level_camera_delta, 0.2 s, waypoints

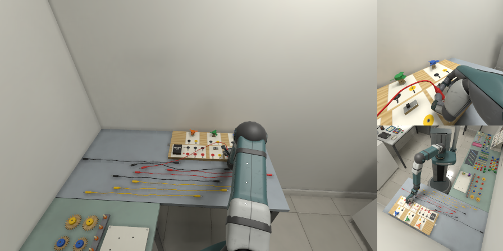R 241 826 755, -39 66 64, 86 1 52, 1, tips 18 34 107, 19 56 108, 6 45 63. Base. Camera 873, 0 63 77, 100 0 0

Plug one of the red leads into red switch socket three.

R501511499499499500499t501505498i501495497m500500501 B500500500
